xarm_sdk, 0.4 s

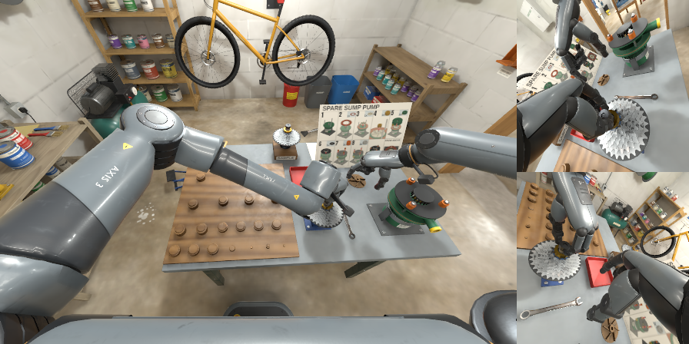R 504 -357 208, 0 -1 -100, 61 80 -1, 50, tips 16 1 124, 28 91 125, 6 44 75, -13 40 66. L 445 -234 174, 1 0 -100, -66 76 0, 16, tips 20 -31 123, 25 -65 125, 6 -62 124, -14 -43 56. Base. Head 0 50. Camera 128 0 704, 64 0 -77, 0 -100 0
right.set_servo_cartesian([504.3, -356.9, 207.7, -179.5, 0.1, 142.7])
right.set_gripper_position(442)
right.move_thumb(16.4, 1.2, 123.9)
right.move_index(27.6, 91.2, 125.1)
right.move_middle(5.6, 44.0, 74.7)
right.move_ring(-13.1, 40.3, 66.4)
left.set_servo_cartesian([445.1, -233.6, 174.2, -179.7, 0.4, -139.1])
left.set_gripper_position(140)
left.move_thumb(20.0, -31.1, 123.0)
left.move_index(25.2, -65.2, 124.6)
left.move_middle(5.6, -61.6, 124.0)
left.move_ring(-13.6, -43.3, 56.1)
base.move(0.0, 0.0, 0.0)
head.move(-0.1, 50.4)

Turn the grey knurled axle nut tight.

right.set_servo_cartesian([503.9, -357.4, 207.8, -179.5, 0.1, 142.7])
right.set_gripper_position(440)
right.move_thumb(16.6, 1.9, 123.9)
right.move_index(27.5, 91.4, 125.1)
right.move_middle(5.6, 44.0, 74.8)
right.move_ring(-13.2, 40.3, 66.5)
left.set_servo_cartesian([443.5, -235.0, 174.9, -179.8, 0.3, -139.6])
left.set_gripper_position(185)
left.move_thumb(21.0, -28.1, 123.4)
left.move_index(25.3, -68.4, 124.8)
left.move_middle(5.6, -64.7, 124.3)
left.move_ring(-13.4, -42.7, 56.5)
head.move(-0.2, 50.4)
